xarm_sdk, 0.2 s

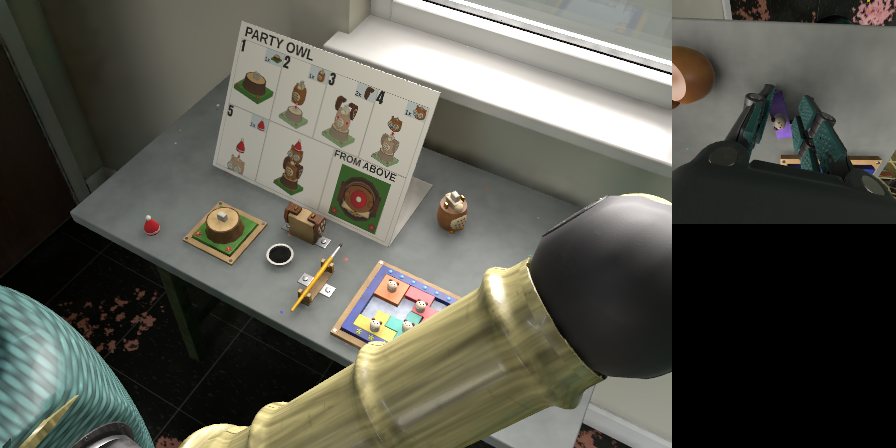R 669 -502 809, -1 -1 -100, -97 26 1, 34. Base. Camera 33 -471 1709, 56 33 -76, 51 -86 0
arm.set_servo_cartesian([669.2, -501.5, 809.5, 179.7, -0.6, -105.0])
arm.set_gripper_position(257)
base.move(0.0, 0.0, 0.0)

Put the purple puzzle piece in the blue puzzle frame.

arm.set_servo_cartesian([669.2, -501.0, 810.4, 179.6, -0.6, -104.5])
arm.set_gripper_position(0)
